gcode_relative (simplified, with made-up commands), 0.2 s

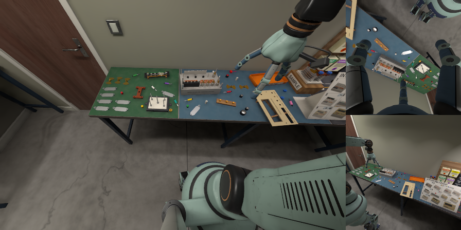R 323 -122 423, 0 0 -100, 0 100 0, 142, tips 0 -82 147, 71 41 147, -71 41 147. Base. Head -5 60. Camera 35 204 713, 50 -4 -87, -9 -100 0

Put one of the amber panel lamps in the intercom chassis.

G91 G1 X-2.2 Y-1.3 Z-10.8 A0.0 B0.0 C0.8 S134.0
M100 (thumb) 0.0 8.5 0.0
M100 (index) -7.5 -4.5 0.0
M100 (middle) 7.5 -4.5 0.0
